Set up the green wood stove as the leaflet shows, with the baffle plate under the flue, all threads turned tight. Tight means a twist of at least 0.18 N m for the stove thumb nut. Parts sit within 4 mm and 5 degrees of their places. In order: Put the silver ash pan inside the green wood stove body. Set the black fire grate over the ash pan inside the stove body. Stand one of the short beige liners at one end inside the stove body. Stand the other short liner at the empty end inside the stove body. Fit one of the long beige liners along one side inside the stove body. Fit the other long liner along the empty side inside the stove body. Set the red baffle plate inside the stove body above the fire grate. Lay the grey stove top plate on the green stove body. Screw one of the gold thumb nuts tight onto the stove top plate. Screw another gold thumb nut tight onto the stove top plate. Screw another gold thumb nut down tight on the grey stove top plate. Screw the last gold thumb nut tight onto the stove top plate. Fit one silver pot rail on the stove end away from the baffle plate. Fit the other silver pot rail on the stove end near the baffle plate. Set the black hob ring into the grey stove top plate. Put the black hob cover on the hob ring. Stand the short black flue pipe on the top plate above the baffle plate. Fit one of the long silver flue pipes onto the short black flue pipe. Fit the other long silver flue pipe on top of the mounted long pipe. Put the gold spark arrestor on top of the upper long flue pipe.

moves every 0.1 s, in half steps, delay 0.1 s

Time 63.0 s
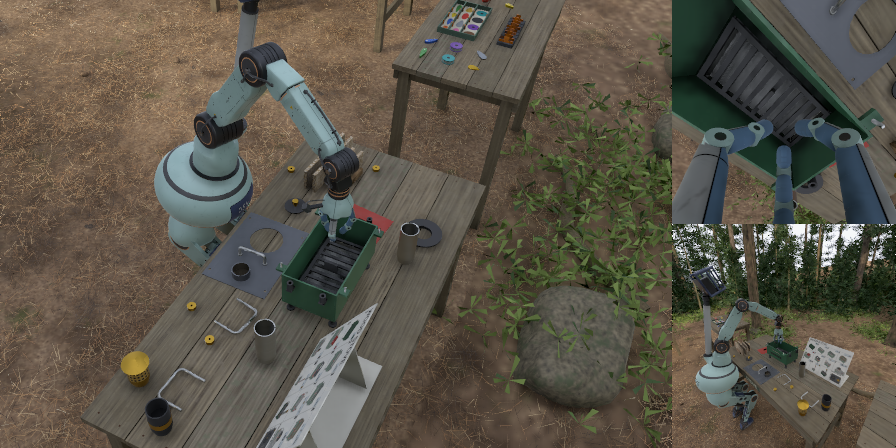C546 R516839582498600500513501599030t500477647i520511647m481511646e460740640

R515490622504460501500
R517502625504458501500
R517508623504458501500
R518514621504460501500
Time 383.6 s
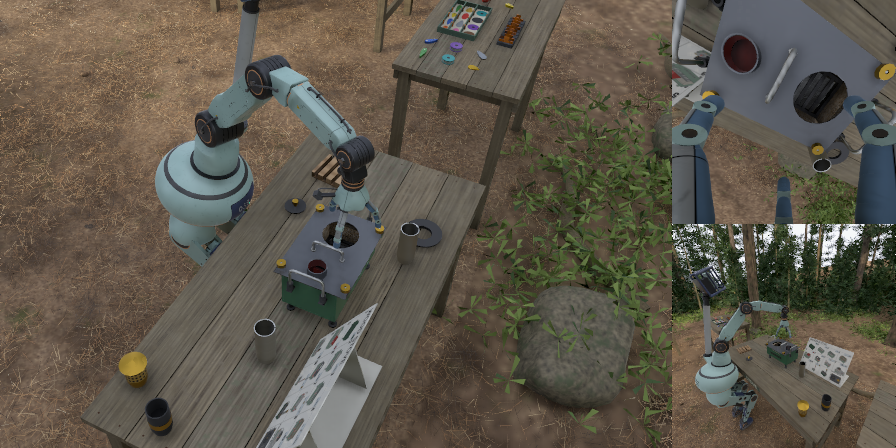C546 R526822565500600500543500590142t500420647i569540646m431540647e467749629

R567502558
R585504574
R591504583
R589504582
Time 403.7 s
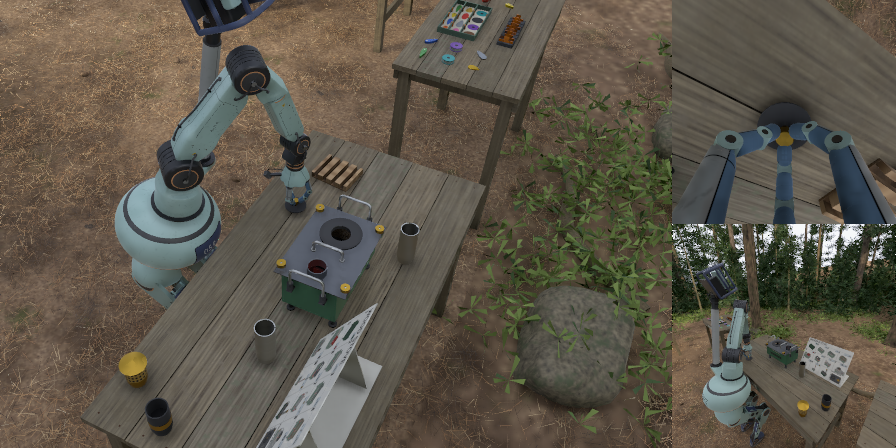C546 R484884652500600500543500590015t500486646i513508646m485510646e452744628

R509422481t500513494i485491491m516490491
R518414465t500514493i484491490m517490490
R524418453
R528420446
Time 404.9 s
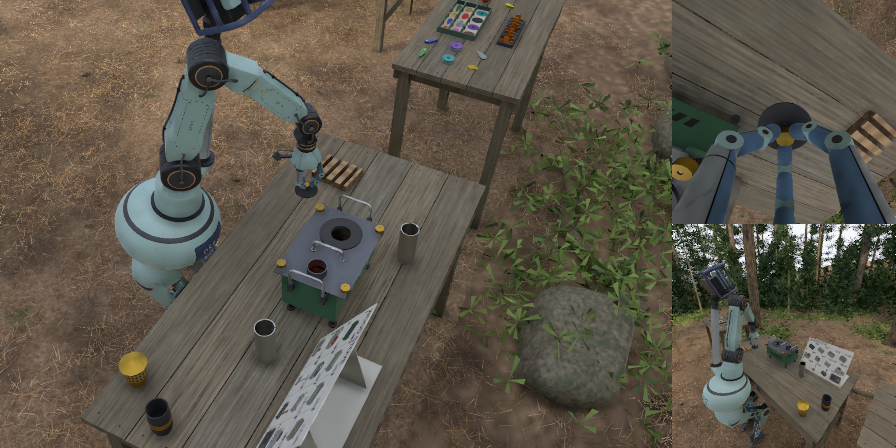C546 R493850634500600500543500590015t500487646i513508646m485510646e429732614

hold
hold
R500500500
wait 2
Ri484492491
hold
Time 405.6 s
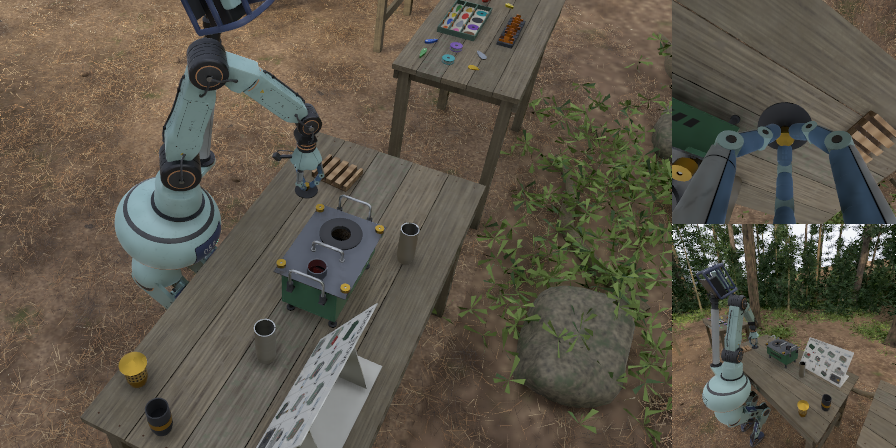C546 R493850634500600500543500590015t500487646i513508646m485510646e429732614

hold
R500496500
R500484500e498486502
R500470500e500470502
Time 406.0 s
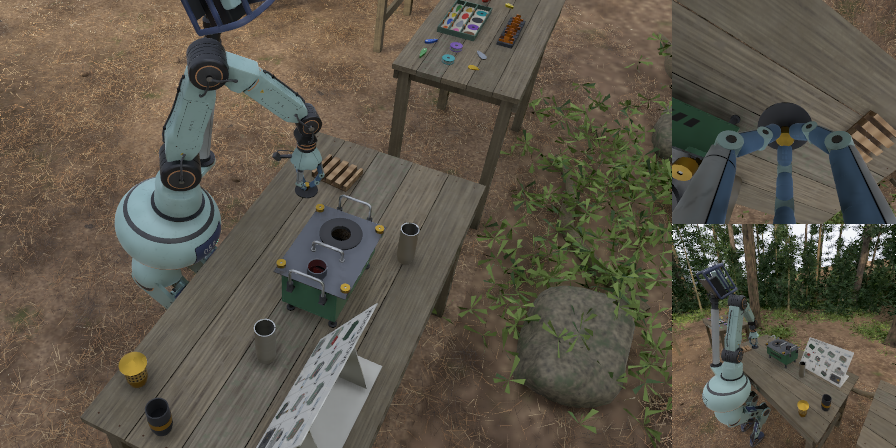C546 R493849634500600500543500590015t500487646i513508646m485510646e429731614

R502458500e498460502
R502448500e492458501
R500448500e492458501
R498452500e496458501
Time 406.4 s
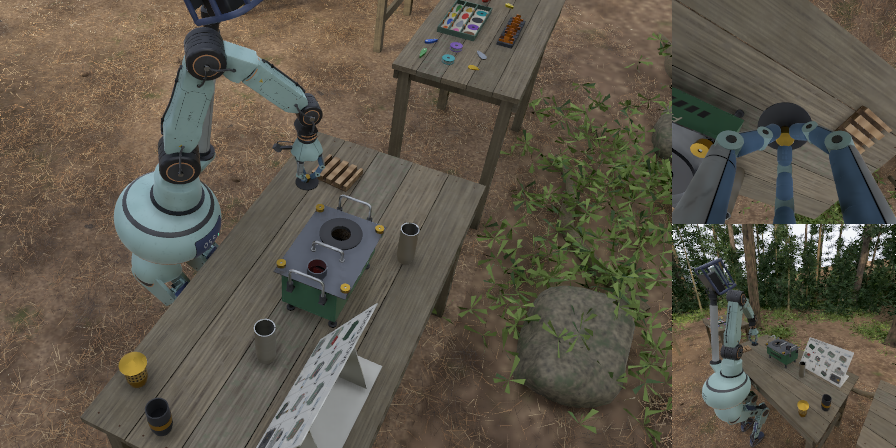C546 R493840634500600500543500590015t500487646i513508646m485510646e428725615

R500458498e500458502
R502456498e500458502
R502456500e500456502
R500458500e502456502
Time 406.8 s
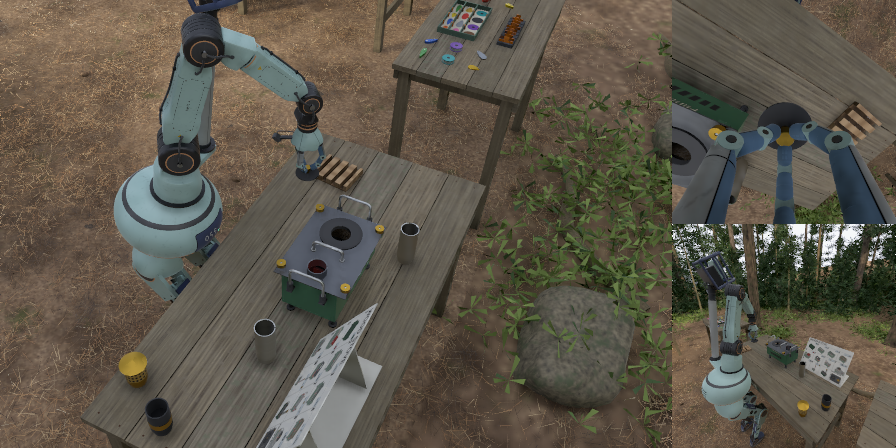C546 R494830634500600500543500590015t500487646i513508646m485510646e428715615

R500460500e502454502
R500458500i484493491m518491490e502454502
R500464500e506454503
R498480500e513460506
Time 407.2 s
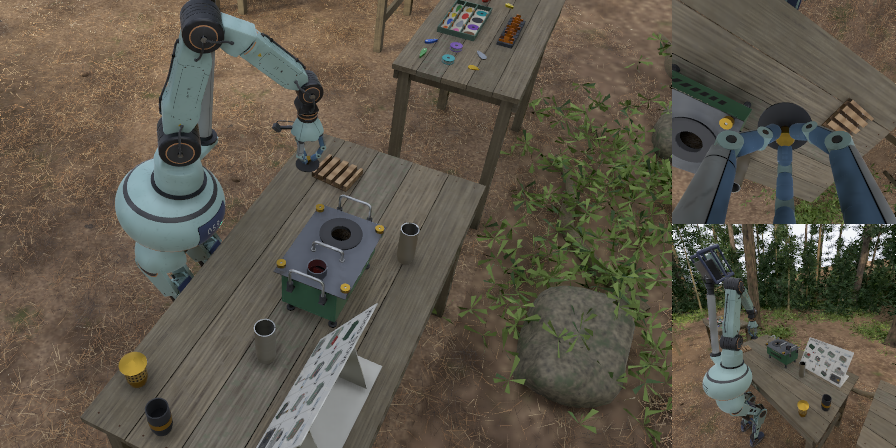C546 R494821634500600500543500590015t500487646i513508646m485510646e428706615

R496494501
hold
hold
hold
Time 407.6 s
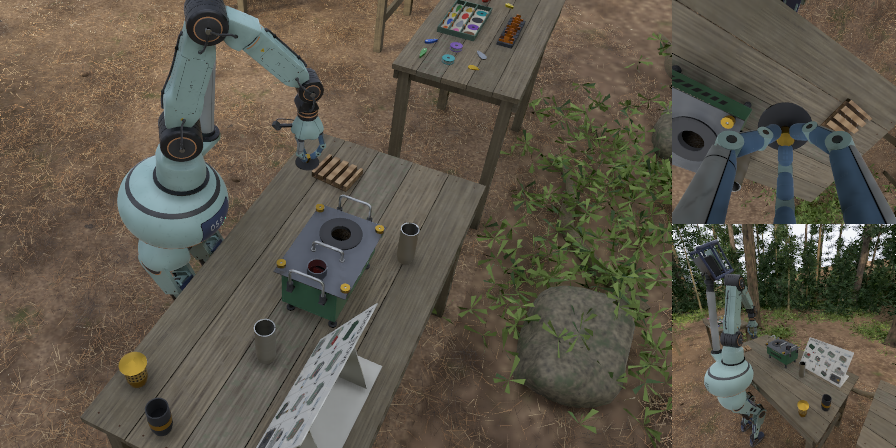C546 R493821634500600500543500590015t500487646i513509646m485511646e430701616

hold
R514498478500514500500
R524500455500530500500
R534500431500546500500
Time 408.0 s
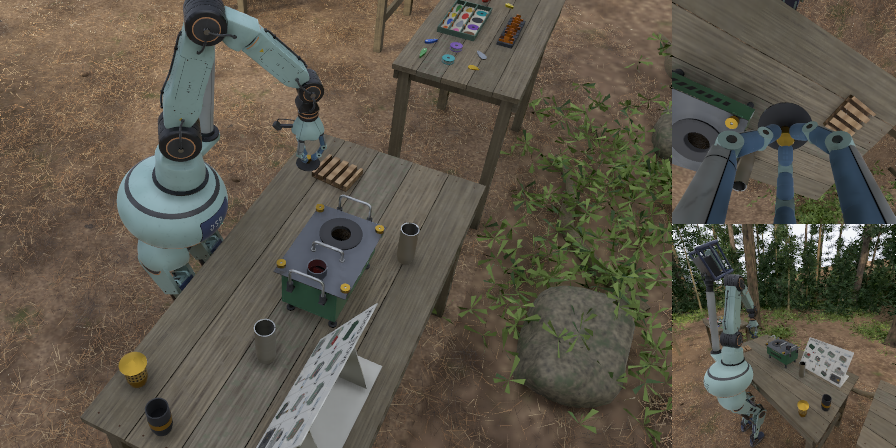C546 R495820632500600500549500587015t500488646i513509646m485511646e430701616

R544500410500560500500
R549500403500564500500
R551502403498566500500
R551502403498566500500
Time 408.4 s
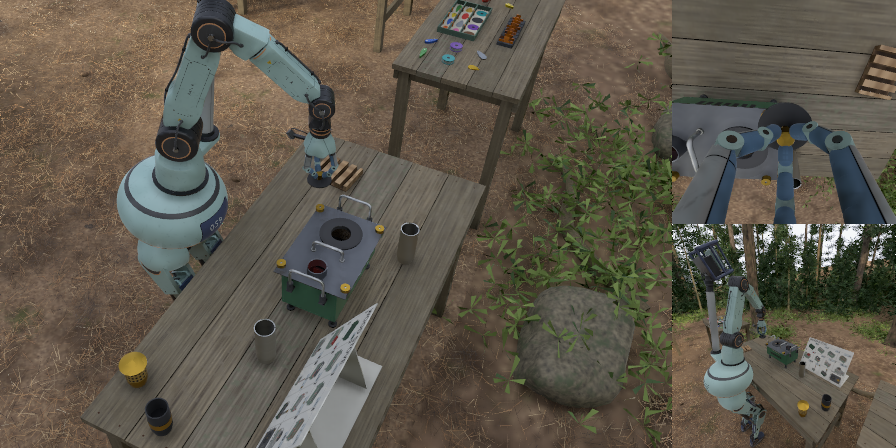C546 R504821613500600501581500558015t500488646i513509646m485511646e436703612

R549502403498566500500
R549506403498566500500
R547512407498564500500
R540522424498546500500
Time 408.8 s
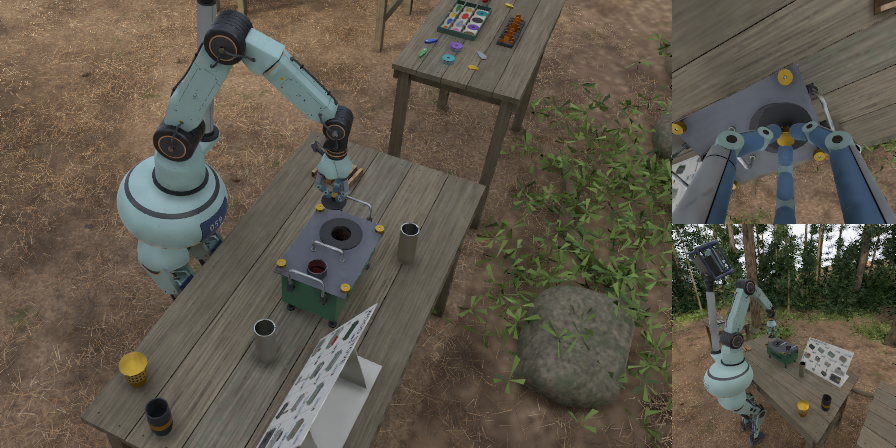C546 R515823592499600501599501512015t500488646i513509646m485511646e446708606

R528528446498526500500
R516528468498512500500
R506520489498504498500
R502512498t500514492i483493491
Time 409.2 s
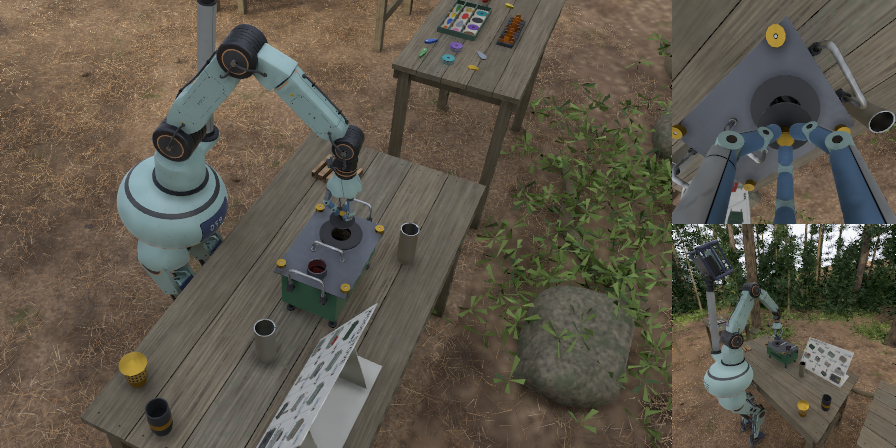C546 R520829581499600501600501494015t500488646i513509646m485511646e454713601

hold
hold
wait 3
R500496500
hold
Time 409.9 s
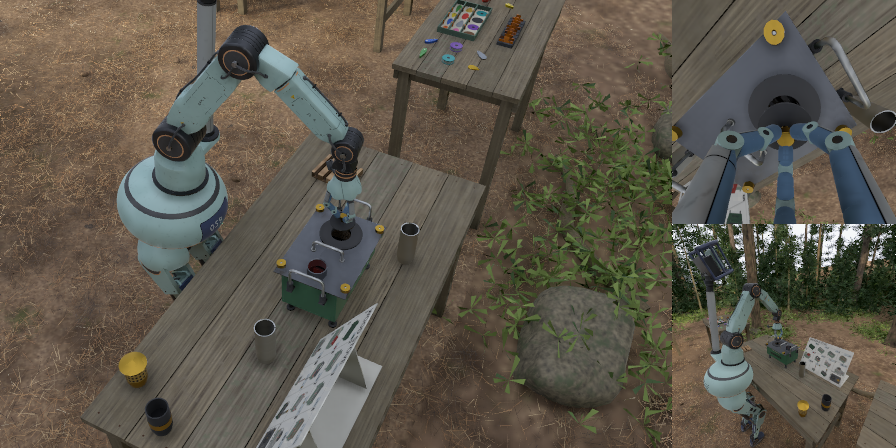C546 R520830581500600500600500494015t500488645i513509646m485511646e455714600

R500496500
hold
hold
R500514500
R500530502
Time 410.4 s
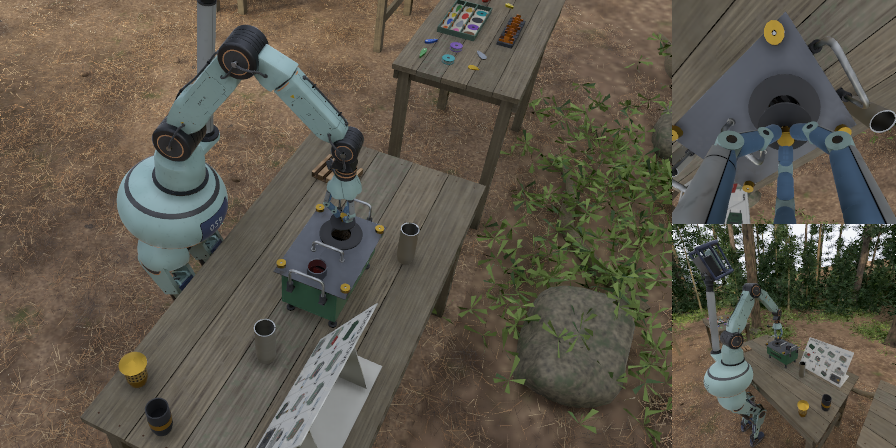C546 R520830581500600500600500494015t500488645i513509646m485511646e455714600

R500540502502500500500
R500538502
R498534500
R498528500
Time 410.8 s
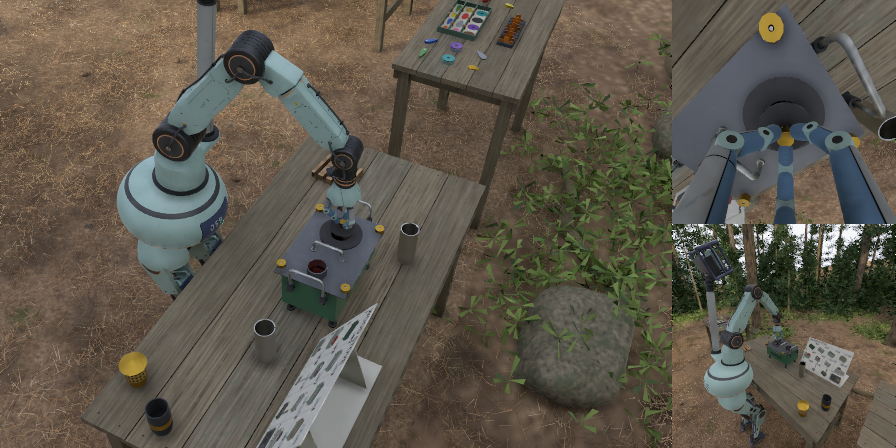C546 R520837582500600501600501494015t500488645i513509646m485511646e458717599

R498518500
R498510498
R500504498
Rt501513493i483494491
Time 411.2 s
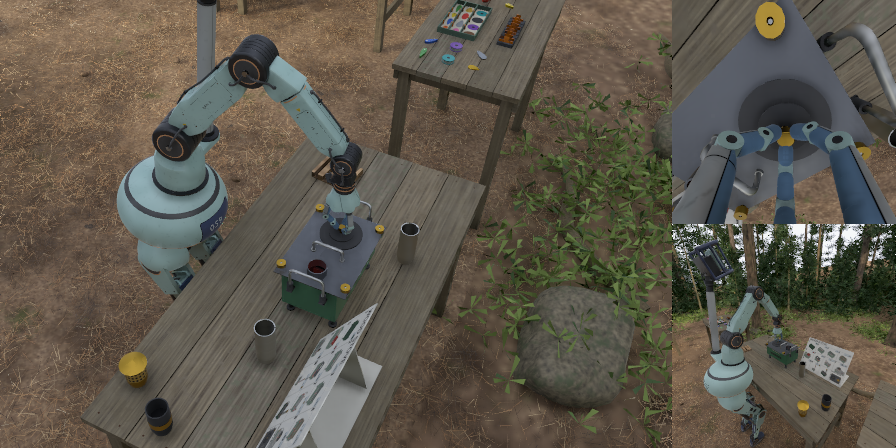C546 R520842581500600501600500494015t500488645i513509646m485511646e461719598

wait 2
Rt500507497i491497496m509495496
Rt500501500i500499500m501500500
Rt500498500i502501500m498501500
Rt500496500i503502500m497502500
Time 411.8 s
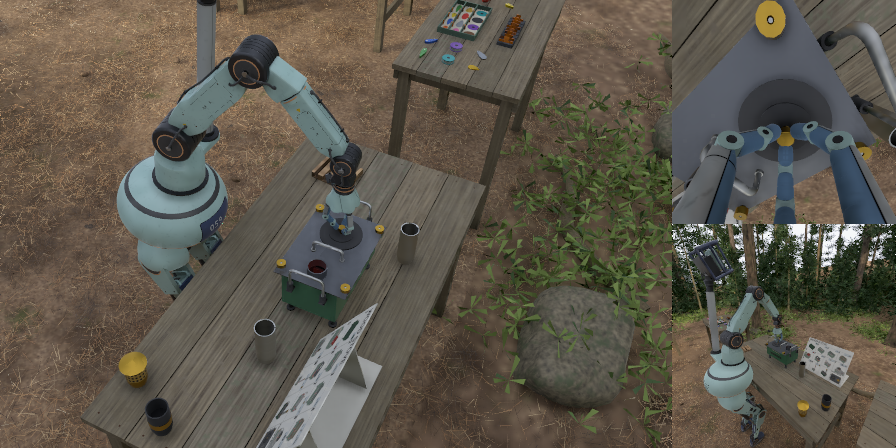C546 R520842581500600501600500494017t500487646i514509647m484511646e461719598

Rt500488500i509505500m491505500
Rt500473500i520511500m479510500
Rt500469500i527515500m472514500
Rt500475500i522512500m480510500
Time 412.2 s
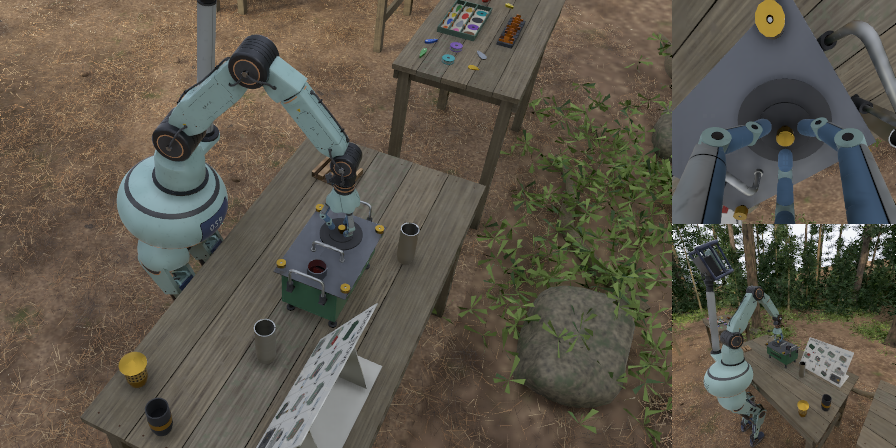C546 R520842581500600501600500494047t500469647i526516647m472518647e461719598

hold
hold
hold
Ri501500500
hold
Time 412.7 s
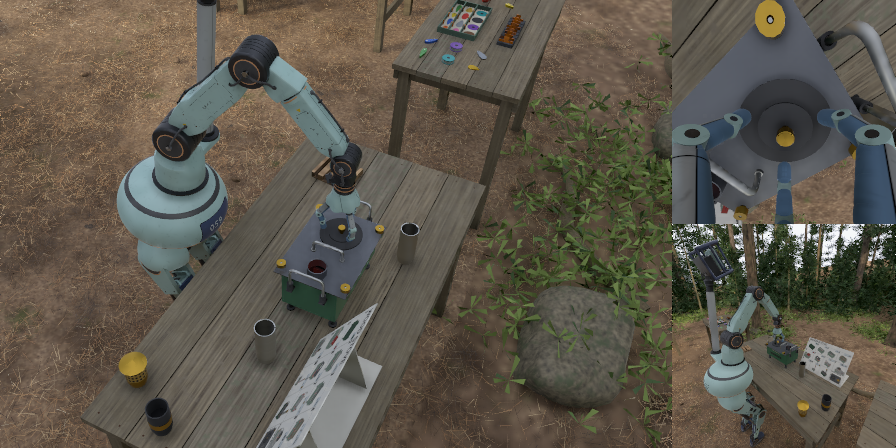C546 R520842581500600501600500494084t500450647i544525647m457525647e461719598

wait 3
R500492500
R500478500
R500462500
R500448500
R488432486500506502500
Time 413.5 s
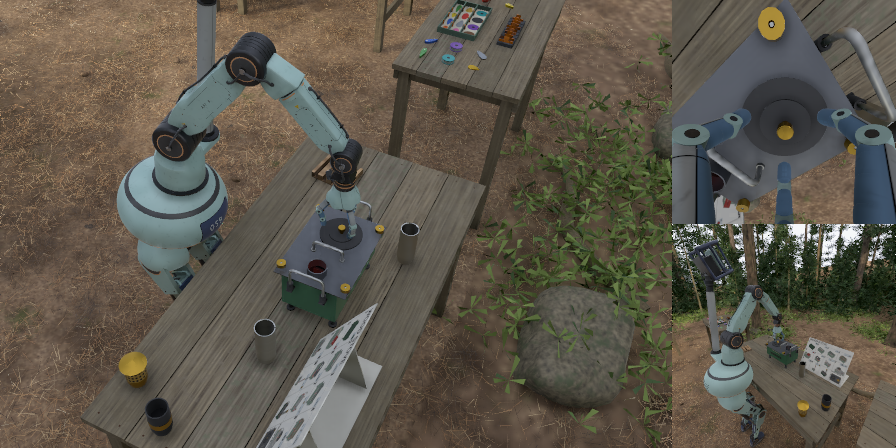C546 R520838581500600501600500494084t500450647i544525647m457525647e458717599

R470418464500518502500
R451430441500524500500
R434458422500526500500
R424486412500526502500
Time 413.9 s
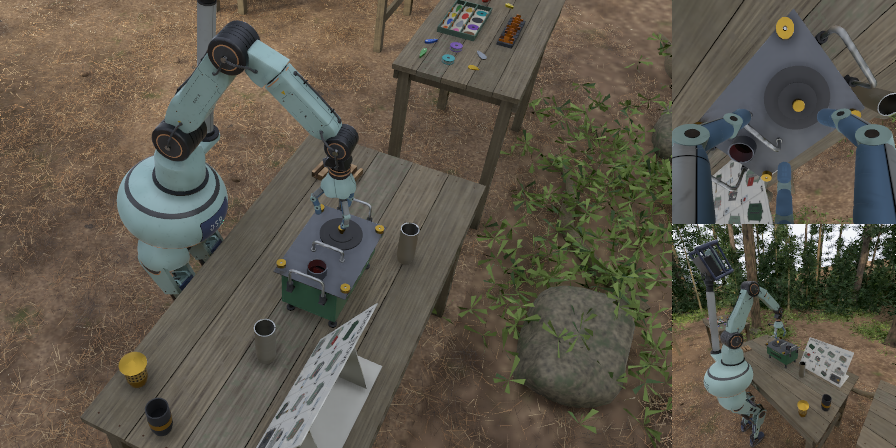C546 R514822574500600501599500483084t500450647i544525647m457525647e448710599

R423502407500524502500
R423512405498526502500
R421514405498526500500
R423514407500524500500
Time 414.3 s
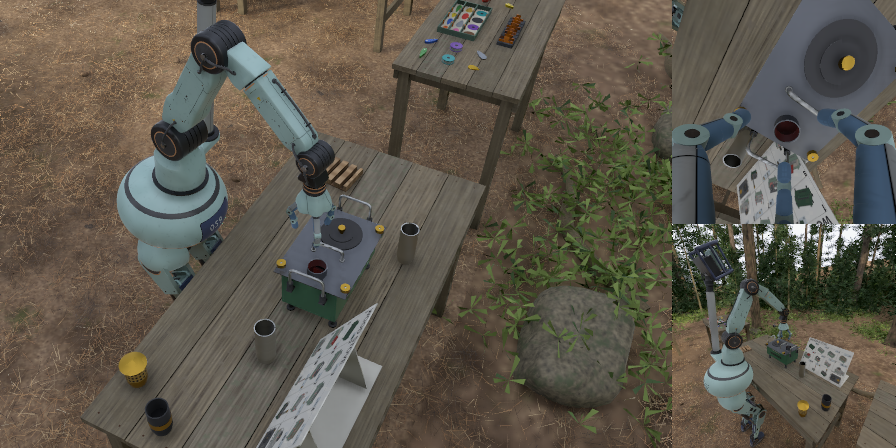C546 R497821554500600501593501464084t500450647i544525647m457525647e440708594

R423514407498526502500
R423516407498526502500
R421516407498526502500
R421516405498526502500
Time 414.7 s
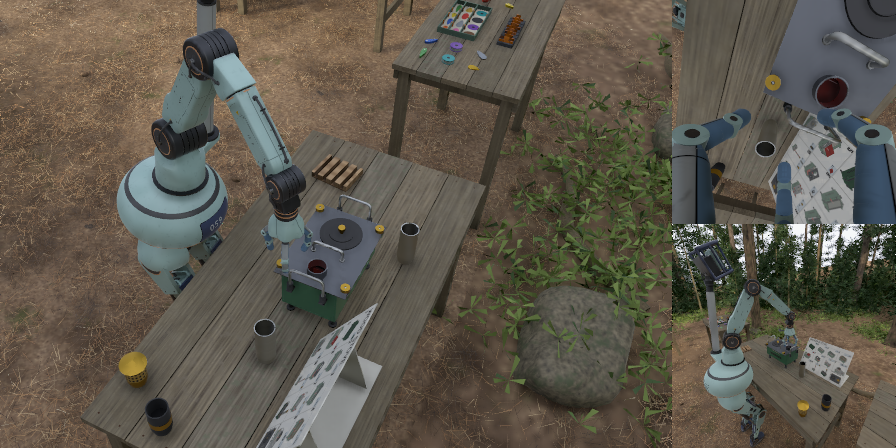C546 R479825531500600501584500445084t500450647i544525647m457525647e436709584

R421516405500526502500
R423516407500524502500
R421516405498526502500
R421514405498526502500
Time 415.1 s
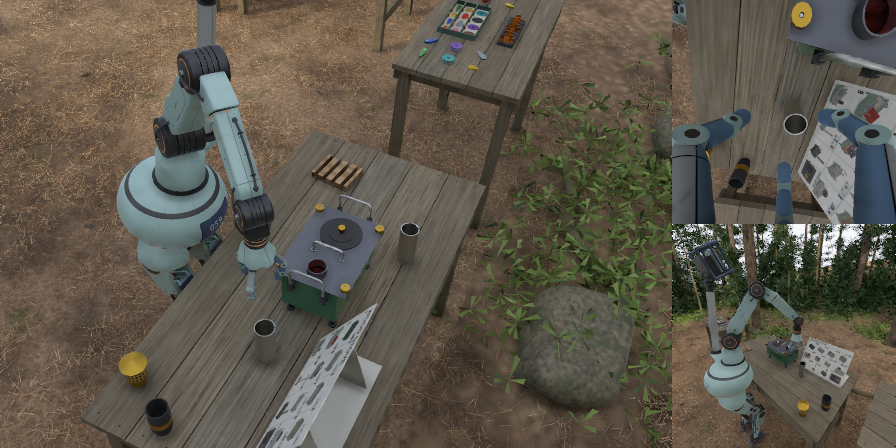C546 R461828511500600501572501430084t500450647i544525647m457525647e433714572

R423514407498526500500
R423516407498526500500
R423516405498524502500
R423516407498524502500
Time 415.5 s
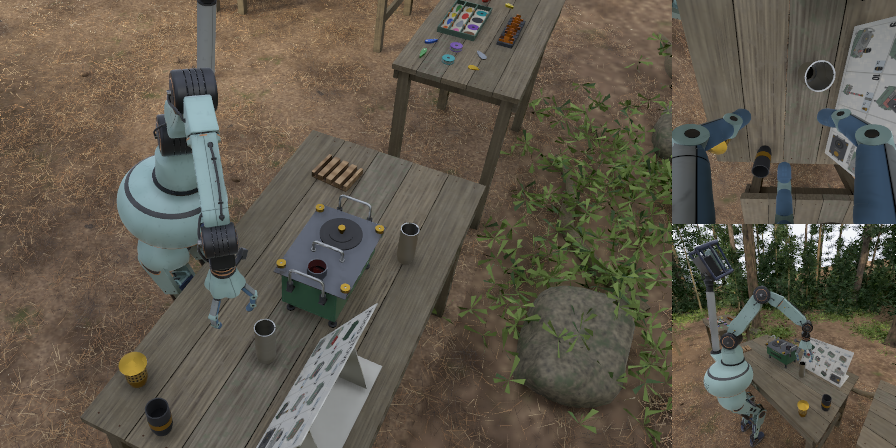C546 R444831490500600501556500417084t500450647i544525647m457525647e427721558

R425514408498526502500
R423516407498526500500
R421518407498526500500
R421524405498524500500
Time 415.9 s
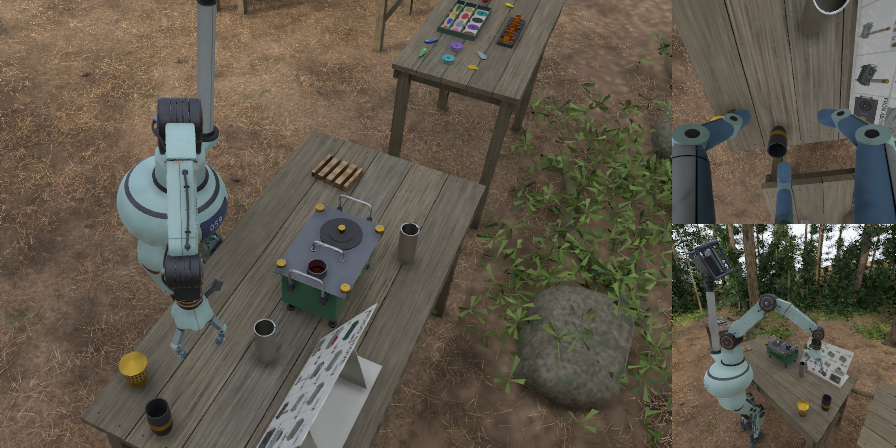C546 R430834473500600501542500409084t500450647i544525647m457525647e422730548

R425532408498522502500
R433548417498516502500
R441570429
R460578450498502500500
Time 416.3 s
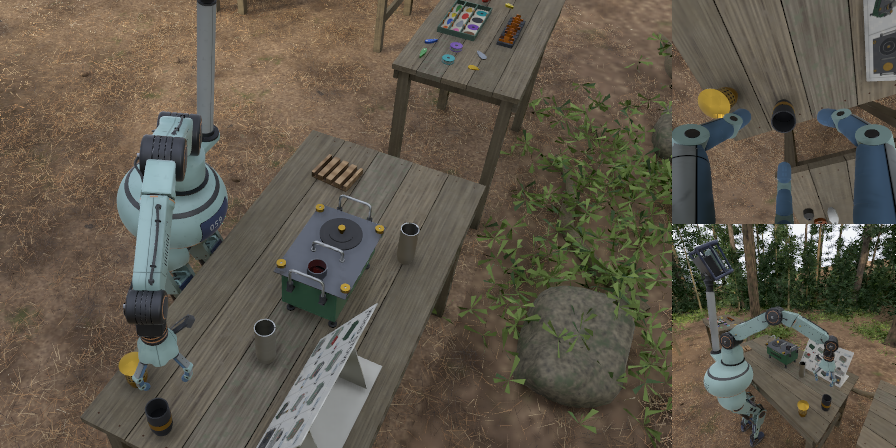C546 R413841453500600500527500404084t500450647i544525647m457525647e413748534

R478570474
R495548491
R502526500
R502512500
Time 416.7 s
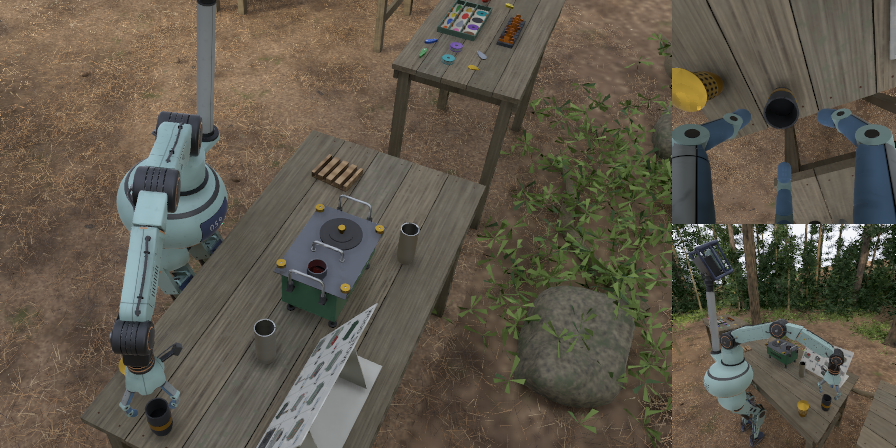C546 R408855446500600500526500403084t500450647i544525647m457525647e409763528

hold
R500502500
hold
hold
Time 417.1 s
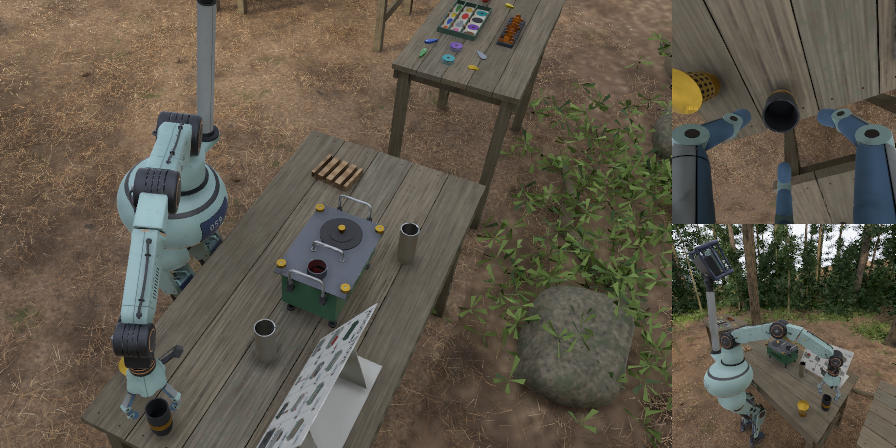C546 R408857446500600500526500403084t500450647i544525647m457525647e409763528

R501516504
R501532508
R500546510
R501552508502500500500
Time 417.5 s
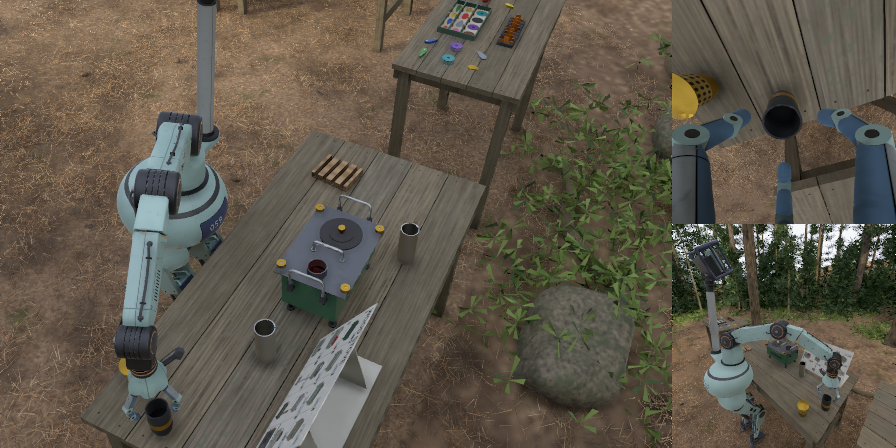C546 R408863448500600500526500403084t500450647i544525647m457525647e410764527

R501548504
R500538500
R500524500
R500514500
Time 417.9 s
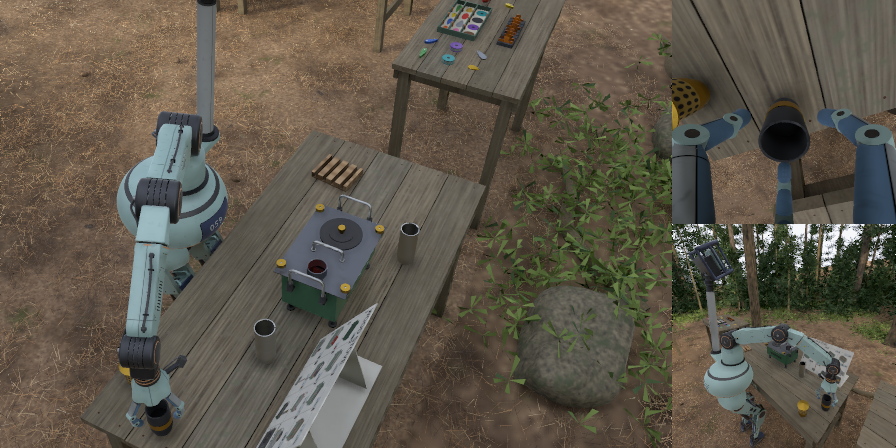C546 R408870448500600501526501403084t500450647i544525647m457525647e410769526

hold
R500502500
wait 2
Rt500505500i496497500m504497500
hold
Rt500505500m504497500
